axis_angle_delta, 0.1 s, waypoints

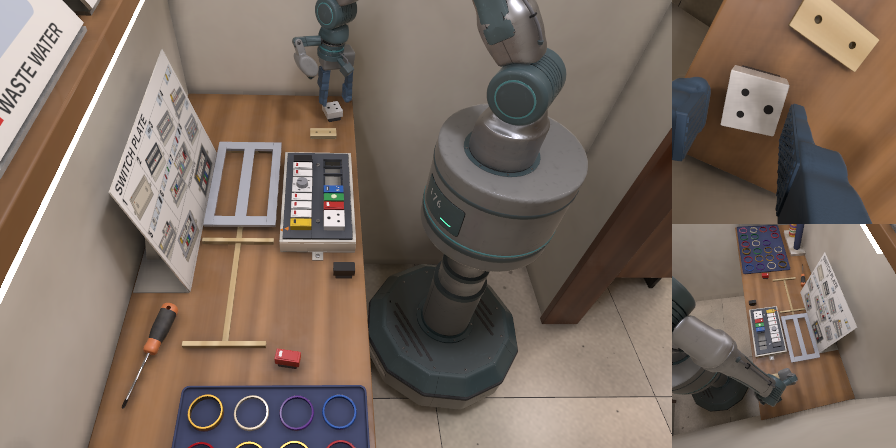R 289 -413 912, 9 0 -100, 99 -10 9, 52. Base. Camera 766 616 1731, -30 -57 -76, -91 42 4

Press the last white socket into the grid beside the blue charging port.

position: 0.2 0.0 -0.8; rotation: 0.19 0.45 -0.87 0.3
base: 0.0 -0.1 0.0
